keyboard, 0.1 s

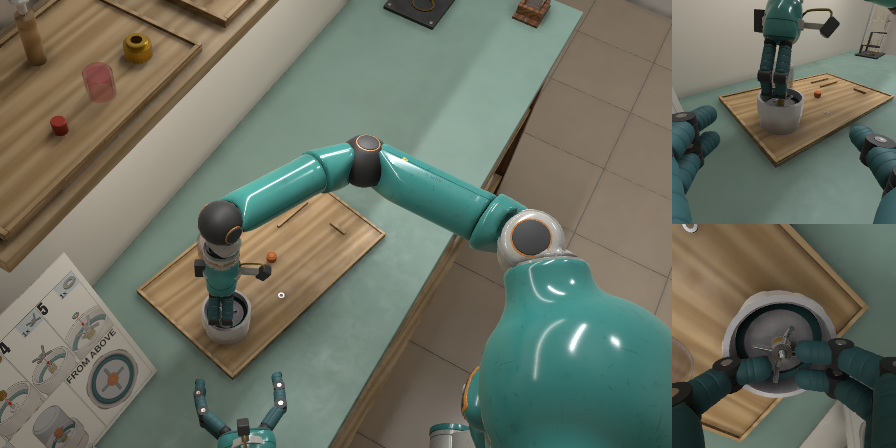R -96 1250 672, -1 99 -12, 2 -12 -99, 16, tips 0 -17 129, 12 16 131, -12 16 130. L -55 1205 507, -18 17 97, 98 -1 18, 108, tips 0 63 145, 12 -62 147, -12 -62 147. Base. Camera 1321, 7 82 57, 100 -9 0

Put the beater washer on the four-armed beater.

R> d7 r6 w6 j3 x5
